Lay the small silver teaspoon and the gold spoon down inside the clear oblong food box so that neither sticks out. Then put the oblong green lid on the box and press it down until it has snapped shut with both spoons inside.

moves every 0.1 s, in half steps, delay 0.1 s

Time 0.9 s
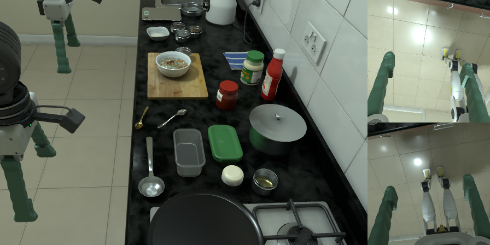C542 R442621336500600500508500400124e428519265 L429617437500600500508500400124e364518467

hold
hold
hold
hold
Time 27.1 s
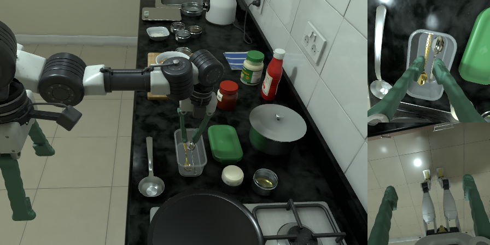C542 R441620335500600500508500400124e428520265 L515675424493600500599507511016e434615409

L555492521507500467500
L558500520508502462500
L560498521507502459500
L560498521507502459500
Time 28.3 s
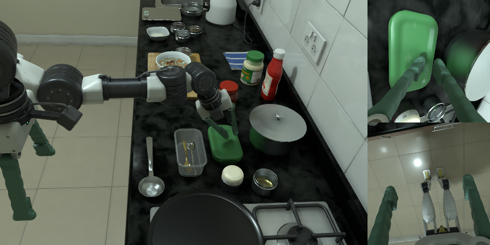C542 R442620336500600500508500400124e428520265 L550680437549587509587451507016e431622409

L503504502
hold
hold
L500506500
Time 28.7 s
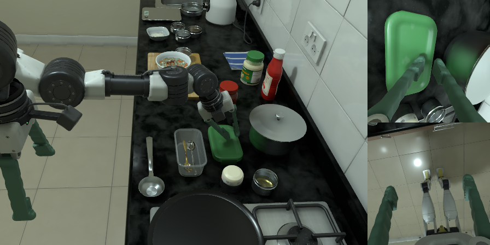C542 R441620335500600500508500400124e428520265 L551682437549587509586450507016e433618410

L500512500501500498500
L502518501
L502522501501502498500
L501518503
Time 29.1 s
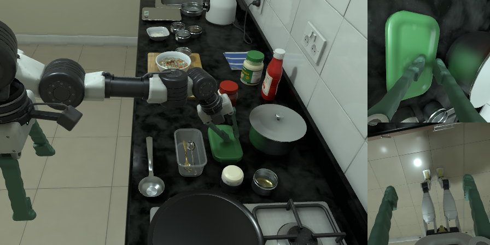C542 R441620336500600500508500400124e428520265 L551684438550586510586450507016e432619410

L499516502501500498500
hold
L500508500
hold
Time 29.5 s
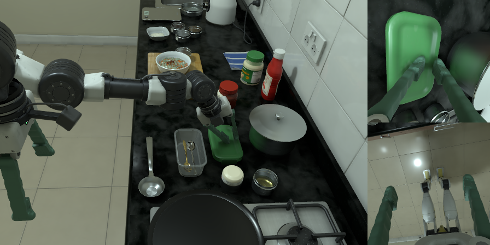C542 R441620335500600500508500400124e428520265 L551686438551586510585448506016e432619411

hold
L501506503
L498506511
L493508522
L487508539
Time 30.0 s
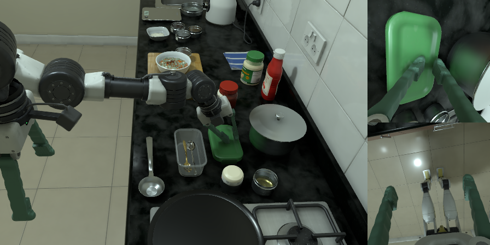C542 R441620335500600500508500400124e429520265 L551686438551586510586449506016e432619411

L482508555
L477508566
L475508569
L469508568
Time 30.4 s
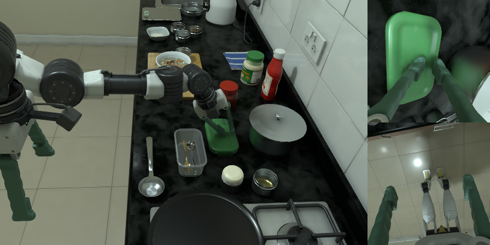C542 R441620335500600500508500400124e428520265 L548686448551585510585448506016e430622415

L463508562
L455510556
L449510546
L440510531
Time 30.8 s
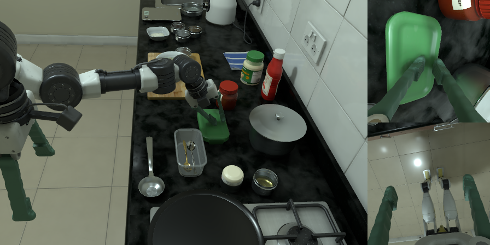C542 R441620335500600500508500400124e428520265 L541686461551585510585448506015e426629420

L434510517
L429510507
L428510502
L429510500
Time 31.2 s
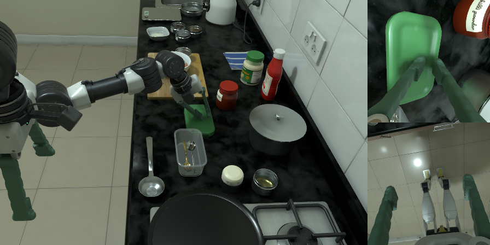C542 R441620335500600500508500400124e429520265 L528686465551585510585448506016e416643418

L435510499
L451510499
L468510498
L484510499
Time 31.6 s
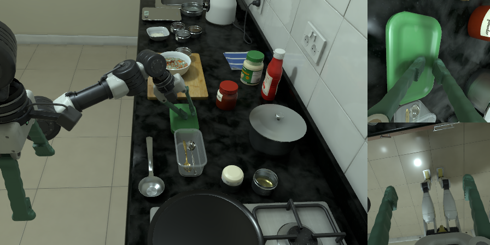C542 R441620335500600500508500400124e429520265 L515686465552585510585448506015e408653414

hold
L496510500
hold
L500500500500500500500
L500500500
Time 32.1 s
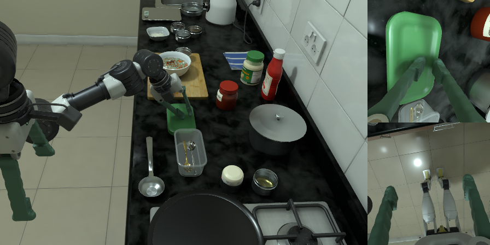C542 R441620335500600500508500400124e428520265 L513686465551585510585448506015e407654414

L498500499499500502500
L496492500498500506500
L497486498497500508540
L495486497495500516540
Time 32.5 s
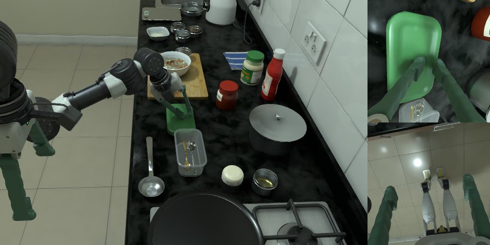C542 R442620336500600500508500400124e428520265 L513685465549587509586450507016e407654415

L493494493492500523540
L492496495491500530540
L490502494488502533540
L489502495489500536540
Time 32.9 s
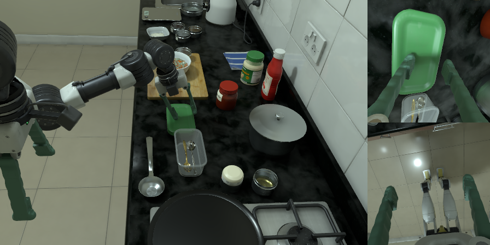C542 R441620336500600500508500400124e428520265 L511684464533594504594467509061e412647421

L488502492489500536540
L488502492488500533529
L490500494489500529500
L492500495493500522500
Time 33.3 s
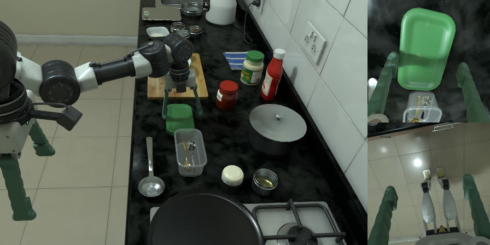C542 R442620336500600500508500400124e428520265 L509684463509600496599492511111e422631427

L495500497496500514500
L497502498
L500500500499500502500
hold
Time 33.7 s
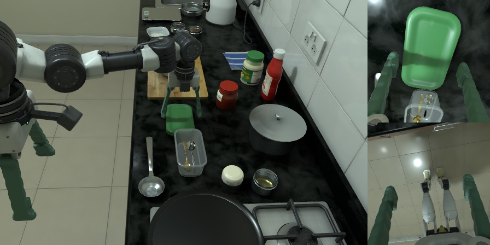C542 R442620336500600500508500400124e428520265 L508684462500600494599501511111e427620430

hold
L499504497501502498500
L498508496
L496518495501504498500
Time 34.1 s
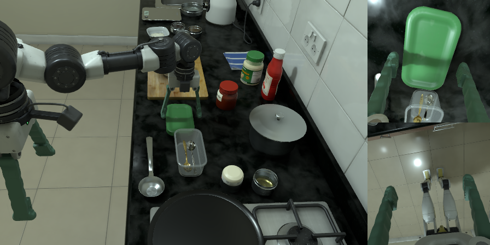C542 R442620336500600500508500400124e428520265 L508685462500600494600501510111e427620430

L498522496
L499528497
L500528500500502500500
L500522500
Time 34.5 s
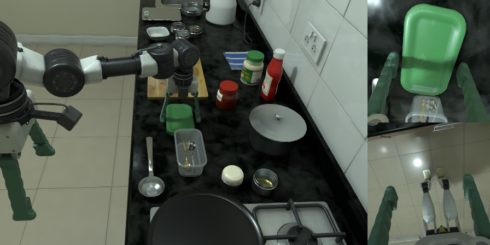C542 R442620336500600500508500400124e428520265 L507690461500600494600500508111e426623429

L499514502
hold
L500502500
L500500500500500500474
hold
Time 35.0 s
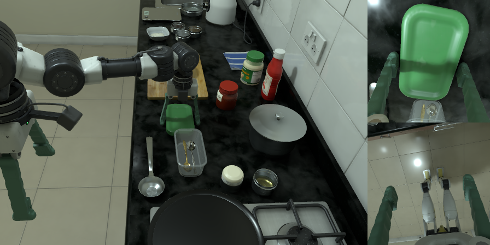C542 R441620336500600500508500400124e428520265 L507692461500600494600500507111e426623429

L500500500
hold
hold
hold
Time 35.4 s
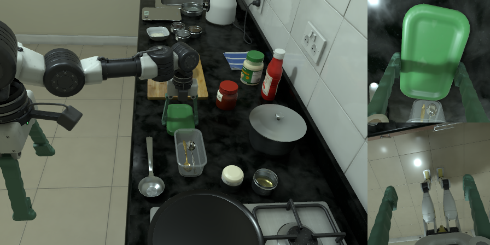C542 R442620336500600500508500400124e428520265 L507692461500600494600500507098e426623429

hold
hold
L500488500
L500470500
L500444500
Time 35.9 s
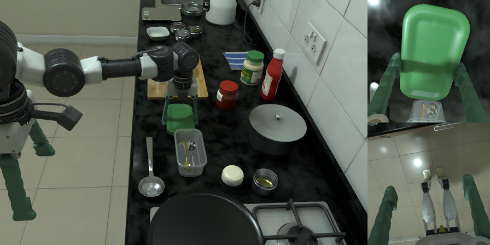C542 R442620336500600500508500400124e428520265 L507691461500600494600500507097e426623429

L499426497
L502424485501500498500
L504436467501500498500
L508462443504498498500
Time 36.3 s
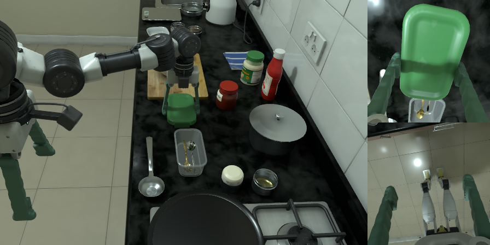C542 R441620336500600500508500400124e428520265 L508678460502600495600499508097e426624428

L513482423507498497500
L516498408508500495500
L515500405506500494500
L515504405506498494500
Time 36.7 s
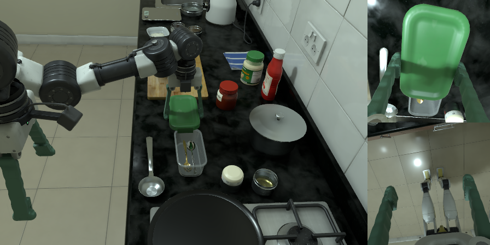C542 R442620336500600500508500400124e429520265 L510672445505600499600496508097e425630421

L515504405506498494500
L516502408506498494500
L513502416506498494500
L511502438505500496500
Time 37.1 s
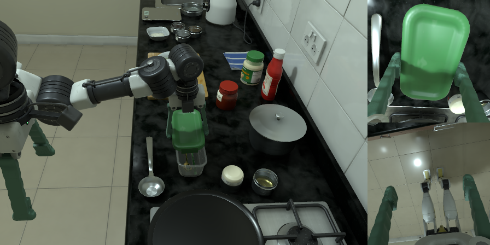C542 R441620336500600500508500400124e428520265 L513673425509600504599491509097e424635412

L506502461
L505500482
L502500494
hold
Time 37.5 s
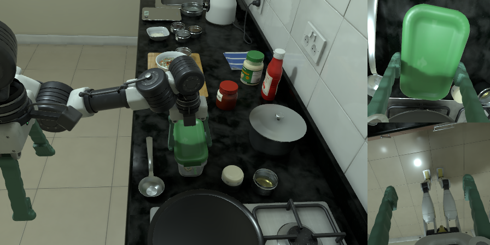C542 R442620335500600500508500400124e428520265 L515673415511599507599489509097e424636408

hold
L499504502
L498508503501498498500
L498516503
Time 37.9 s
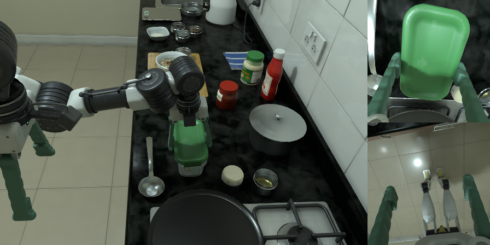C542 R442620335500600500508500400124e428520265 L515674415511599507599489509097e424636408

L499518502
L500518500502500501500
L503514502
L505510503
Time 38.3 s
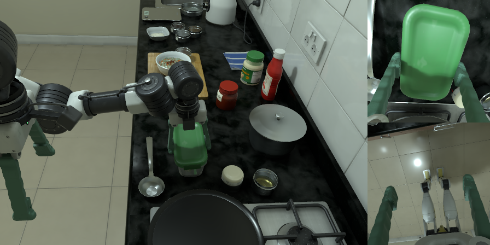C542 R442620336500600500508500400124e428520265 L514677416511599508599488510097e423637408

L507504504
L506502506
L506500509499500502500
L505500508497500505500
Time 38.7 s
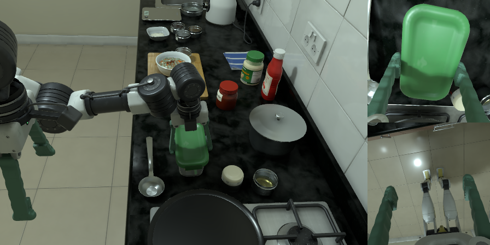C542 R441620336500600500508500400124e428520265 L516678417511599508599489510097e424636407

L503500507496500507500
L501504503495500508500
L501504503493500507500
L502504501495500508500
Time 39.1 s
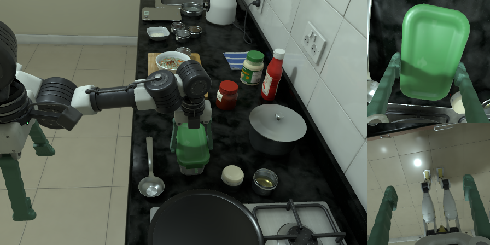C542 R442620336500600500508500400124e428520265 L516679418504600503599495510097e427631407

L500506500496500507500
L500506500
L500508500499500502500
L500506500499500502500
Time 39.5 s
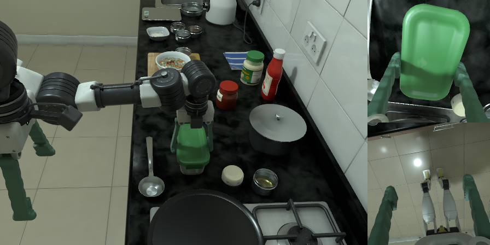C542 R442620336500600500508500400124e428520265 L516680418501600501599499510097e429628407

L500504500
hold
hold
L500506500
L500510500
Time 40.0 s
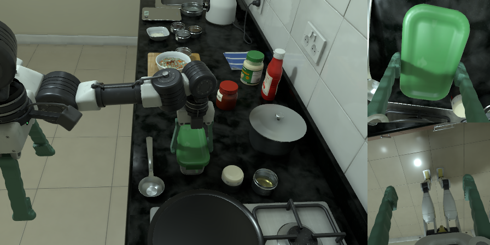C542 R441620335500600500508500400124e428520265 L516681418500600501599499510097e429627407

L500516500
L500522500
L500530500
L500536500
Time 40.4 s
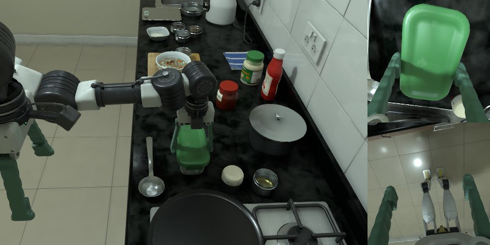C542 R441620335500600500508500400124e429520265 L516681418501600501599499510097e429626407

L500538500
L500542500
hold
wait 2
L500538500
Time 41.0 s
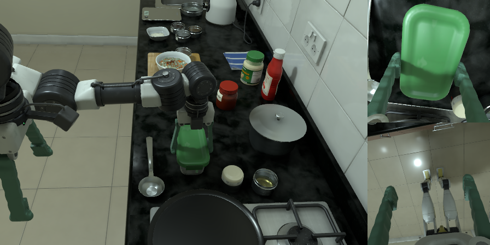C542 R441620335501600500508500400124e429520265 L516681418501600501599499510097e430626406

L500532500
L500526500
L500518500
L500512500
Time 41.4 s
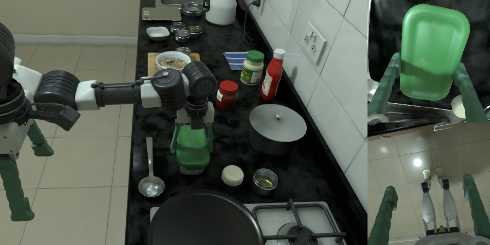C542 R441620335500600500508500400124e429520265 L516681418501600501599499510097e430626406

L500508500500500500521
hold
hold
hold
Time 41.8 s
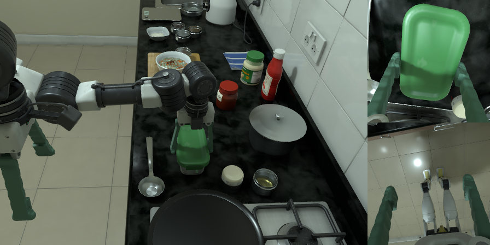C542 R441620336500600500508500400124e428520265 L516681418500600501599500510103e429627407

hold
hold
L500498500
L500492500
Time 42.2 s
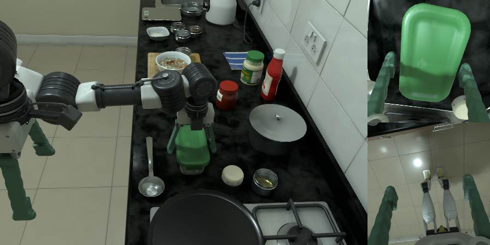C542 R441620336500600500508500400124e428520265 L516682418501600501599499510119e429627406

L499480502
L497462501
L494444498500500496500
L487434499502500489500
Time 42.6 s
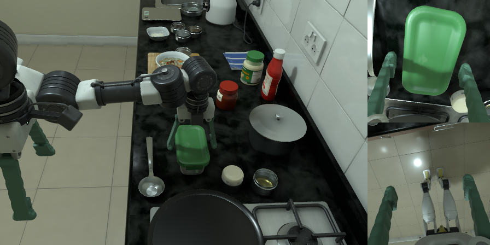C542 R442620336500600500508500400124e428520265 L516675418501600501599499510119e429627407

L475436498502500482500
L471440498502500478500
L467450496502500475500
L470456495503500473500
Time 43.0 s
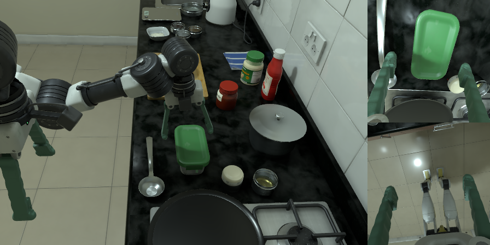C542 R442620336500600500508500400124e428520265 L511662418516599503598484510119e423636411

L472462496503500473500
L479470496503500481500
L487480499501500487500
L494490498
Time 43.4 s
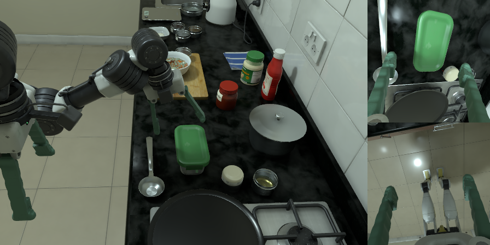C542 R441620336500600500508500400124e428520265 L506654417533594505594467510119e415646414

hold
L500502500500500500500
hold
hold
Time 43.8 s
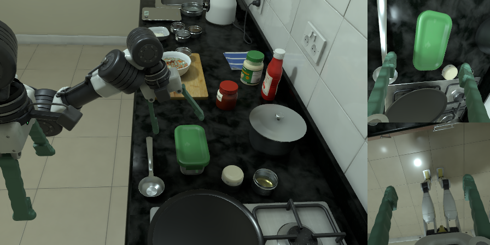C542 R442620336500600500508500400124e428520265 L505654417535594505593465509119e414647415

hold
hold
L500500500
hold
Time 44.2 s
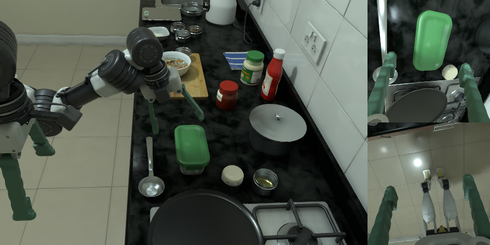C542 R442620336500600500508500400124e428520265 L505654417535594505593465509119e414647415

hold
hold
hold
hold
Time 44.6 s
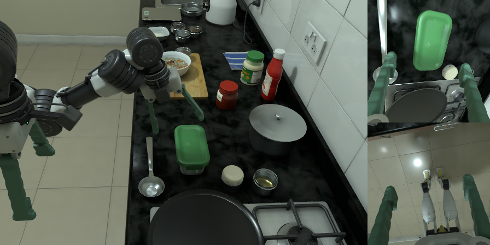C542 R442620336500600500508500400124e428520265 L505654417535594505593465509119e414647415

done
